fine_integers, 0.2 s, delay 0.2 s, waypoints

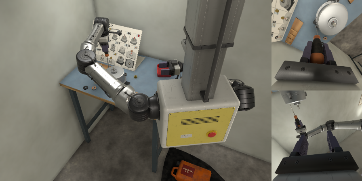R 452 60 1008, -2 100 0, -100 -2 0, 56. L 635 399 1070, 0 0 -100, -100 7 0, 29. Base. Camera -666 279 1922, 72 -3 -69, -9 -100 -4
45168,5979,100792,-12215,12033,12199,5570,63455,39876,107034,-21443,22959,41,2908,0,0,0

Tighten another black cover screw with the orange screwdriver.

45215,6044,100767,-12312,12030,12275,5570,63495,39881,106295,-17354,26186,4,2312,48,-24,-6
